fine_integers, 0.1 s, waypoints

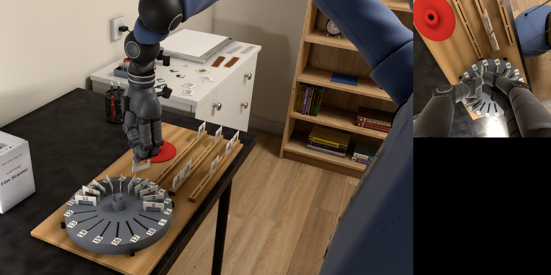R 655 88 145, 0 4 -100, -96 29 1, 0, tips 0 -11 176, 15 9 178, -15 8 178. Camera 64 755 700, 45 -74 -50, -83 -55 7
65513,8803,14464,-18656,25049,483,0,0,-1083,17571,1517,905,17762,-1517,839,17764

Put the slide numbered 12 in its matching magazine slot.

67783,19048,14331,-15167,26876,734,0,0,-119,17115,1517,135,17462,-1517,16,17401
